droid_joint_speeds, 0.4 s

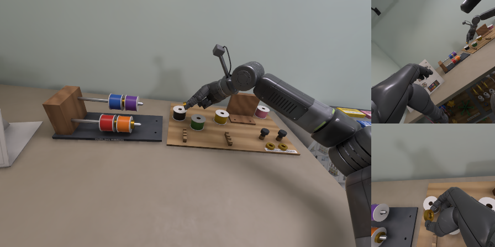R joints 116 59 -85 86 92 -58 78, 679 -274 897, 16 72 -67, 84 -45 -29, 15, tips 14 25 124, 15 64 126, 7 45 63, -10 43 56, -22 41 51. L joints 149 108 -37 128 136 -97 22, 200 330 1067, 45 -21 -87, -79 37 -50, 96, tips 15 12 123, 21 -106 124, 4 -106 125, -13 -107 122, -28 -104 102. Torso joints 98. Base. Head -24 20. Camera 239 -38 1173, 71 -39 -59, -39 -91 13

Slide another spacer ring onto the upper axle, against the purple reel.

[-0.34, -0.14, 0.12, -0.02, 0.23, 0.75, -0.03, 1.00, 0.000, 0.000, 0.000, 0.000, 0.000, 0.000, 0.000, 0.000, 0.000, 0.000, 0.000, 0.000, 0.000, 0.000, 0.000, 0.00, 0.01, -0.02, 0.01, 0.00, 0.01, -0.01, 0.00, 0.000, 0.000, 0.000, 0.000, 0.000, 0.000, 0.000, 0.000, 0.000, 0.000, 0.000, 0.000, 0.000, 0.000, 0.000, 0.002, 0.000, 0.000, 0.000, 0.00, 0.00]
